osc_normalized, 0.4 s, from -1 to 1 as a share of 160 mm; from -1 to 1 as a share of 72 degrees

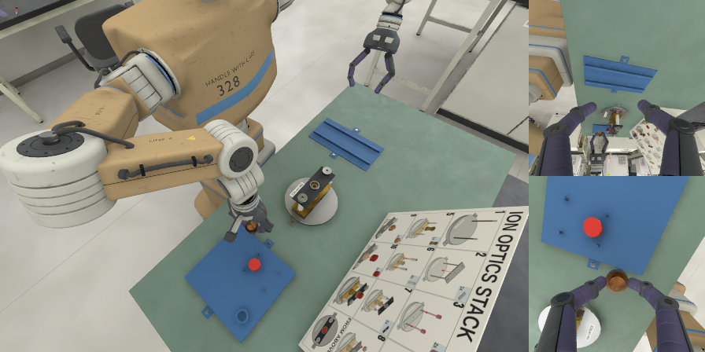R 340 -300 69, 0 -1 -100, -98 -18 0, 28, tips 0 -23 146, 0 22 146. L 388 231 171, 7 -50 -87, 99 15 0, 60, tips 0 39 146, 0 -38 146. Base. Camera 518 -442 663, -34 41 -85, 81 58 -5

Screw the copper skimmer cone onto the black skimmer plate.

[0.076, 0.349, 0.206, 0.001, 0.005, 0.603, 0.78, 0.000, 0.000, 0.000, 0.000, 0.000, 0.000, 0.001, 0.002, -0.001, 0.000, 0.000, 0.000, 0.04, 0.000, 0.000, 0.000, 0.000, 0.000, 0.000, 0.000, 0.000, 0.000]
